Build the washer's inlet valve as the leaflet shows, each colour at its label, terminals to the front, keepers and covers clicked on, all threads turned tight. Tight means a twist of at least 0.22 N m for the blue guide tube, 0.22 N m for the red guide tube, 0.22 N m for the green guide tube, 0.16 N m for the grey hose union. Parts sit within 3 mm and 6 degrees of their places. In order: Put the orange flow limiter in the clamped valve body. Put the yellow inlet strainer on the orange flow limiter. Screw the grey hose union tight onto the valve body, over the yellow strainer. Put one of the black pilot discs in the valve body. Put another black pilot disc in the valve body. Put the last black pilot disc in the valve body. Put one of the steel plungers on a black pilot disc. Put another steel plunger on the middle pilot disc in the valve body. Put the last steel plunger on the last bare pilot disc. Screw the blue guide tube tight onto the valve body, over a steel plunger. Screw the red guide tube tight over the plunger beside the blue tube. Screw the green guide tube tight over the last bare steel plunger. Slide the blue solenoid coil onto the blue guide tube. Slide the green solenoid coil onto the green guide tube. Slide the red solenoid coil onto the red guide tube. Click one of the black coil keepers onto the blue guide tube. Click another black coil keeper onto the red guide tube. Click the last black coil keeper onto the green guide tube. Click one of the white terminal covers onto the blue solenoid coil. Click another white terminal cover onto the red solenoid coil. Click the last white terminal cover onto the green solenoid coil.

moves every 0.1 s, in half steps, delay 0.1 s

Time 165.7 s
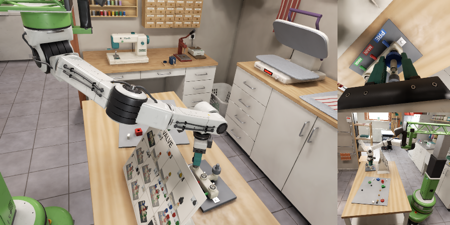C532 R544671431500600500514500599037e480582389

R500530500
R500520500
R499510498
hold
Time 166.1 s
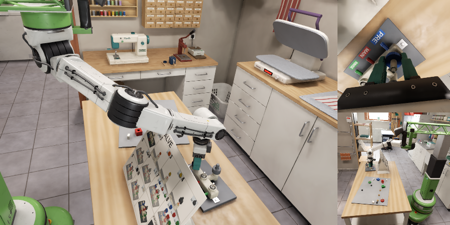C532 R544677431500600500513500599037e480586390

hold
R499504498500520500500
R499504498500542500500
R498500501500562500500
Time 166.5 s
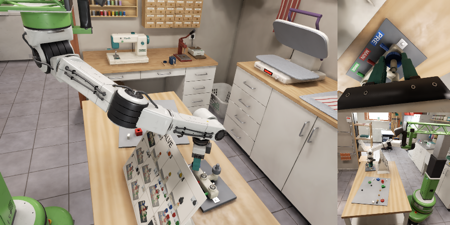C532 R544678430500600499519501598037e480586390

R500500500500578500500
R500500500500596500500
R500500500500608500500
R498500501502614499500
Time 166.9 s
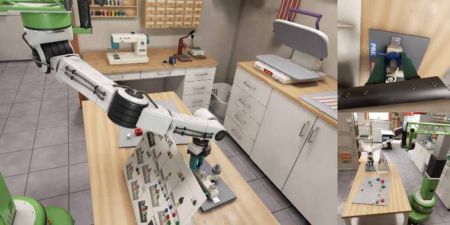C532 R544678430500600500576500564037e480586390

R498500501500616500500e495506497
R500500500500616500500
R500500500502616499500
R501500502500616500500
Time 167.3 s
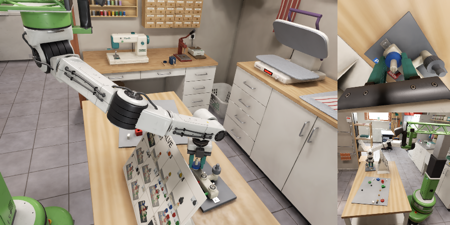C532 R544678430500600500599500483037e480587390

R501500502499614498500
R501500502499614498500
R501500502500616497500
R501500502500616497500
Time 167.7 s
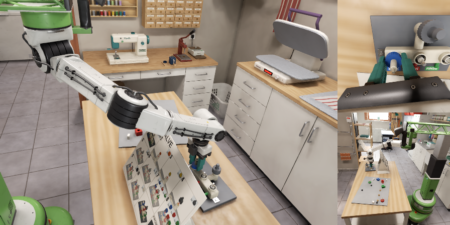C532 R544678430499600500551500414036e480587390

R501500502499616498500
R501500502499616498500
R501500502499616498500
R500500500499616498500
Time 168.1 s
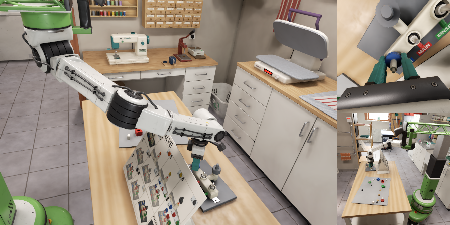C532 R544678431500600500478500402036e480586390

R500500500500616500500
R500500500500614500500
R500500500500614500500e501504502
R500500500500616500500
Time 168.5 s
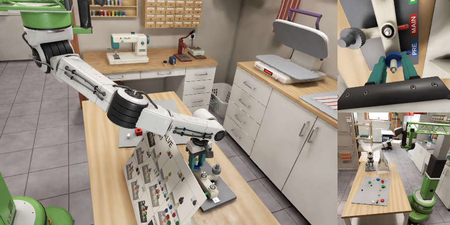C532 R544678431500600500407500463036e480586390

R500500500500616500500
R500500500500616500500
R500500500500608500500
R500500500500568500500
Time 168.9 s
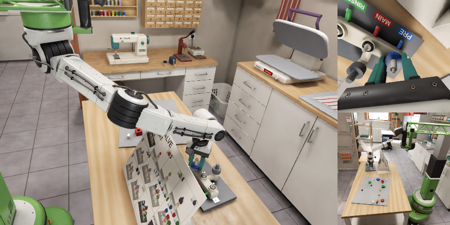C532 R544678431500600500407500538036e480586390

hold
hold
R500498500500500500500
R500498500500500500510
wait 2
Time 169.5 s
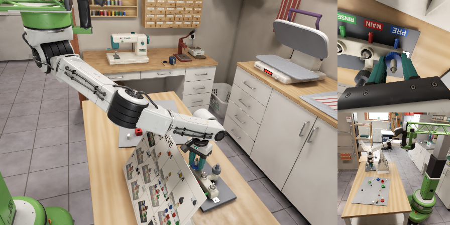C532 R544678431500600500423500563036e480586390

hold
hold
hold
R498500501500492500500
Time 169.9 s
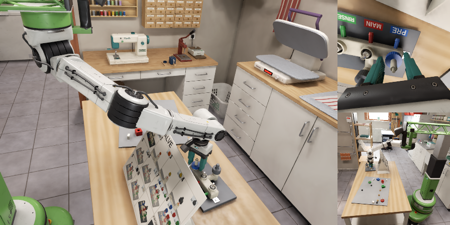C532 R544678431500600500423500563046e480586390

R500500500500450500500
R499500498500406500500
R499500498500386500500
R500498500500382500500
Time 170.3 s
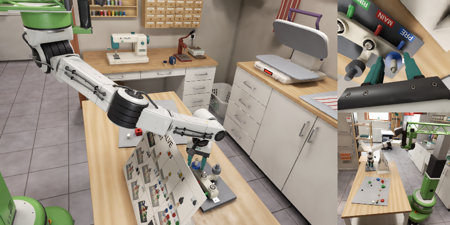C532 R544678431500600500402500521046e480586390

R500498500500380500500
R500498500500380500500
R500500500500382500500
R500500500500382500500
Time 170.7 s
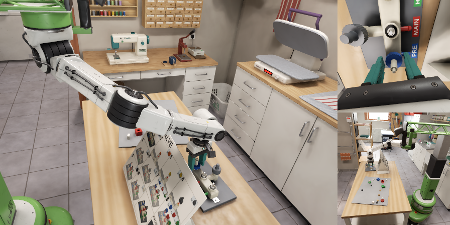C532 R544678431500600500422500437046e480586390

R498500501500380500500
R497498500500380500500
R499498498500380500500
R502500499500382500500
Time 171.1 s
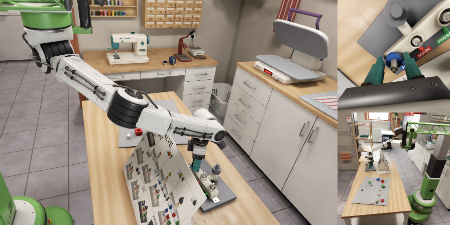C532 R544678431500600500490500401046e480586390

R500500500500382500500
R498500501500380500500
R500498500500380500500
R500498500500380500500
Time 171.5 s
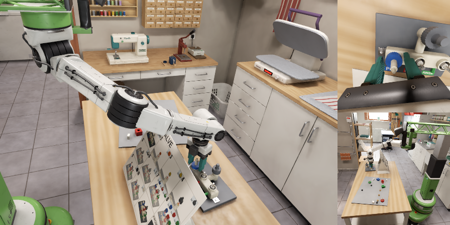C532 R544678431500600500579500438046e480586390

R500498500500382500500
R500500500500382500500
R500500500500380500500
R500500500500380500500
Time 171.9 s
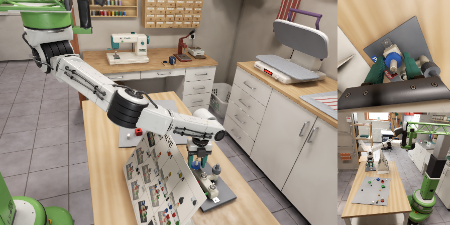C532 R544678431500600500597500523046e480586390

R500500500500380500500
R500500500500390500460
R500498500498432501460
R500498500498474501460
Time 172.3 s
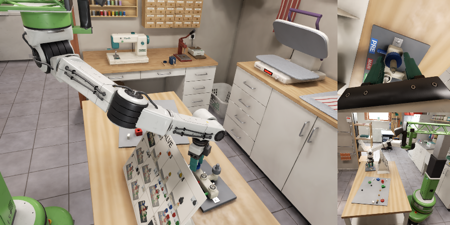C532 R544678431500600500549500587046e480586390

hold
hold
R498500501502502499462
R498500501502510499500
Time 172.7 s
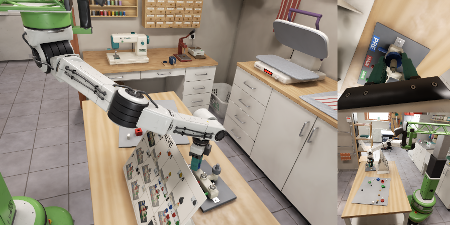C532 R544678430500600499545501589037e480586390

R498500501500550500500e496508498
R498500501500594500500
R498500501502616499500
R498500501502620499500
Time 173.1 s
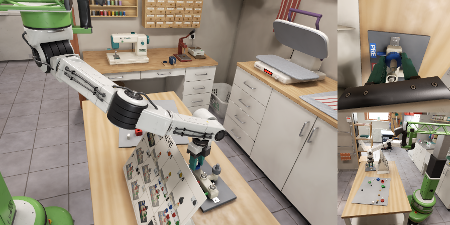C532 R544678430500600499581501559037e480587390

R498500501502620499500
R500500503502620499500
R500500503502620499500
R501500502502620499500
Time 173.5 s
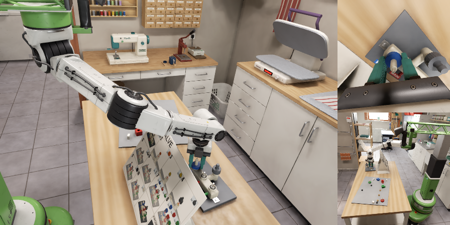C532 R544678430499600500599500484037e480587390

R501500502499620498500
R501500502499620498500
R501500502500618497500
R501500502499618498500
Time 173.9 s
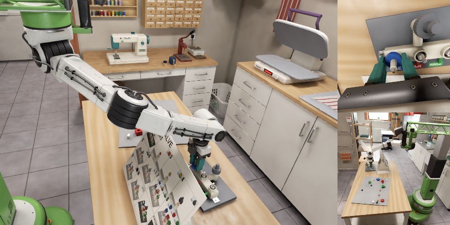C532 R544678430499600500539500408037e480587390

R501500502499620498500
R501500502499620498500
R500500500499620498500
R500500500499620498500
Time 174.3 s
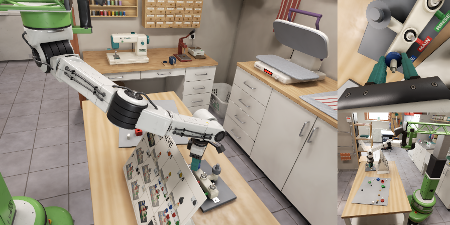C532 R544678431500600500453500412037e480587390

R500500500498618501500
R500500500500618500500
R500500500500620500500e500506500
R500500500500620500500
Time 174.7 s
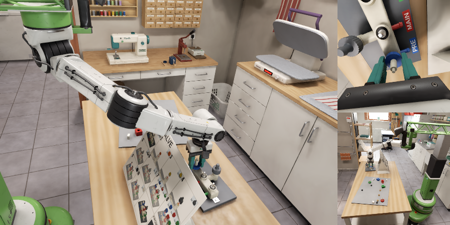C532 R544678431500600500402500481037e480586390

R500500500500620500500
R500500500500612500500
R500500500500570500500
hold
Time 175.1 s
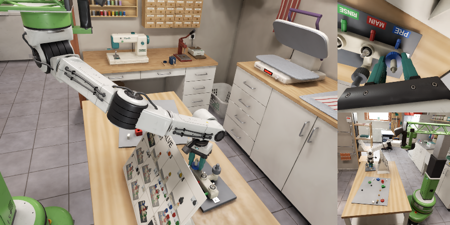C532 R544678431500600500420500560037e480587390

R500500500500504500500
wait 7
R500500500500500500510
R500500500500500500509
hold
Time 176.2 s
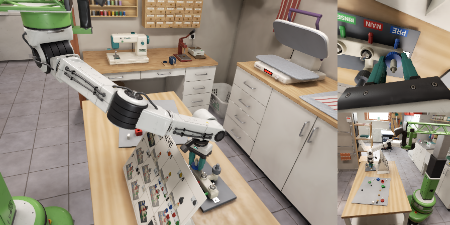C532 R544678431500600500423500564037e480587390

hold
hold
hold
R500500500500474500500
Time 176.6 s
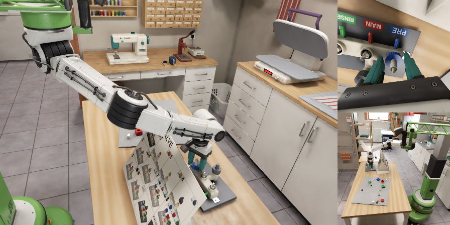C532 R544679431500600500423500564046e480587390

R500500500500426500500
R499500498500392500500
R499500498500382500500
R500498500500380500500
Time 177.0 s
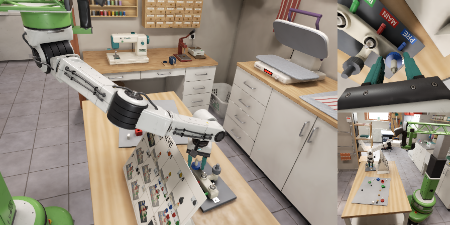C532 R544679430500600500401500510046e480587390

R500498500500380500500
R500498500500380500500
R500500500500382500500
R500500500500382500500
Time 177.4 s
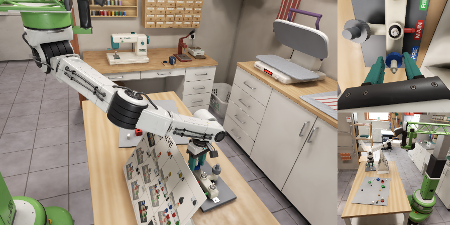C532 R544678430500600500430500429046e480587390

R500500500500380500500
R500500500500380500500
R500498500500380500500
R500498500500382500500
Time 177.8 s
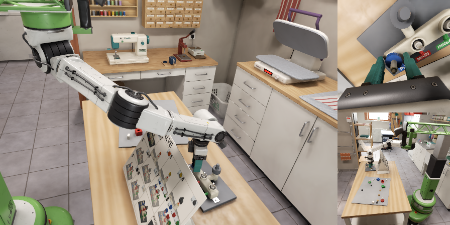C532 R544679431500600500512500401046e480587390

R498500501500382500500
R498500501500380500500
R500500500500380500500
R499498498500380500500
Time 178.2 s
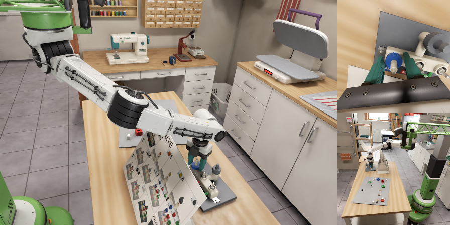C532 R544679431500600500579500438046e480587390

R499498498501382502500
R500500500501382502500
R500500500500380500500
R500500500500380500500
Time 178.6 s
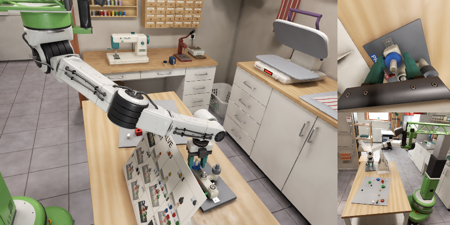C532 R544679430500600500597500523046e480587390

R500498500500382500500
R500500500500408500460
R500500500500454500460
R500500500500488500460
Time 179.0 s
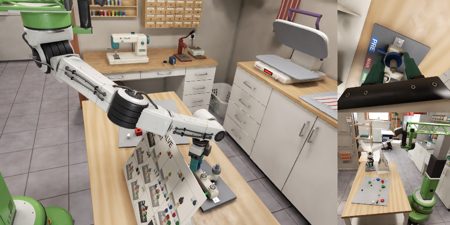C532 R544679430500600500546500589046e480586390

hold
R500498500500500500460
hold
R500498500500528500500
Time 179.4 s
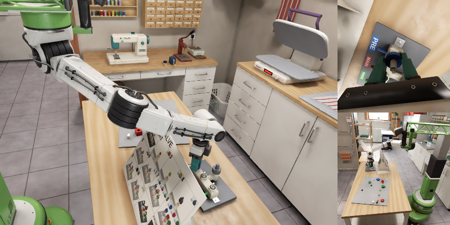C532 R544679430500600500545500589037e480587390

R500498500500576500500
R500498500500608500500
R500498500500618500500e496508498
R500498500500618500500
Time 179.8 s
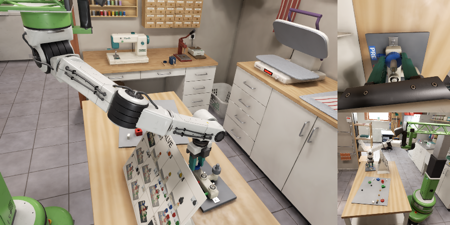C532 R544679430500600500587500549037e480586390

R501498502500620500500
R501498502500620500500
R501498502500620500500
R501498502500620500500
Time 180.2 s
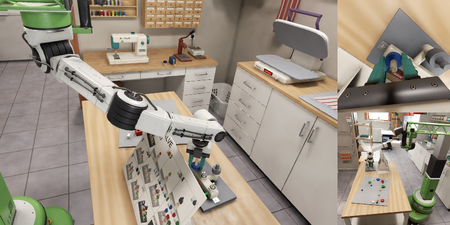C532 R544679430500600500593500463037e480588390

R501498502499620498500
R501498502499618498500
R503498500499618498500
R503498500499620498500
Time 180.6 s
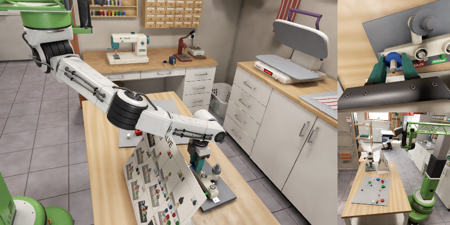C532 R543679430499600500529500404037e480588390

R503498500499620498500
R503498500499620498500
R503498500499620498500
R503498500499620498500
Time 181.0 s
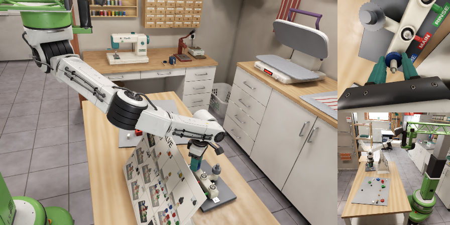C532 R544679431500600501443500418037e480587390

R502498499497620500500
R502498499498618501500
R502498499500618500500
R502498499500620500500
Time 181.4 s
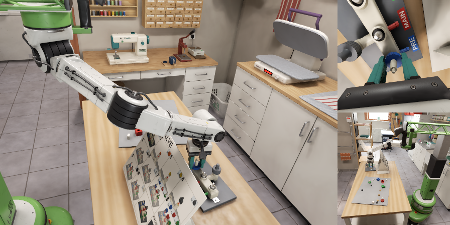C532 R544679431500600500400500493037e480587390

R502498499500620500500
R502498499500592500500
R500498500500546500500
hold
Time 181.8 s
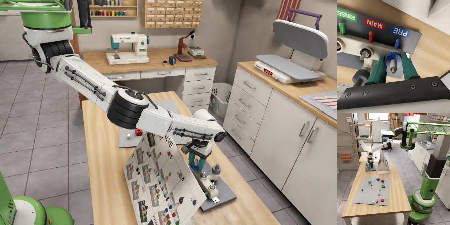C532 R544679431500600500422500562037e480587390

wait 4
R499496498
hold
hold
R499496498500500500510
R500496500500500500509
hold
hold
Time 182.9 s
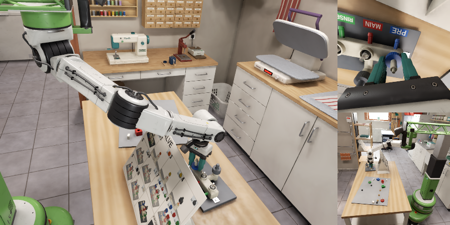C532 R544679431500600500423500564037e480587390

hold
hold
R499500498500474500500
R499500498500426500500
